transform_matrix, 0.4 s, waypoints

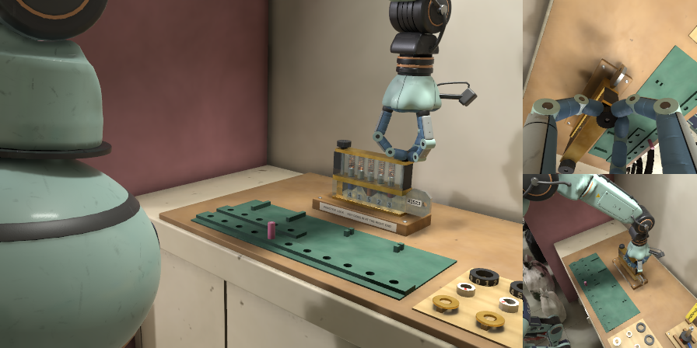R 556 -95 121, -1 1 -100, -100 -5 1, 15, tips 0 -18 131, 12 4 130, 1 16 127. Base. Camera -265 -565 341, 68 68 -26, 71 -70 1
matrix: 0.045 -0.999 -0.009 0.556 -0.999 -0.045 0.008 -0.095 -0.008 0.008 -1.000 0.121; gripper: 0.015; thumb: 0.000 -0.018 0.131; index: 0.012 0.004 0.130; middle: 0.001 0.016 0.127
base: 0.000 0.000 0.000

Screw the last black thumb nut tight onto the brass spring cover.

matrix: 0.392 -0.920 -0.009 0.556 -0.920 -0.392 0.008 -0.089 -0.011 0.005 -1.000 0.123; gripper: 0.030; thumb: 0.000 -0.026 0.133; index: 0.019 0.010 0.131; middle: -0.015 0.018 0.130
base: 0.000 0.000 0.001
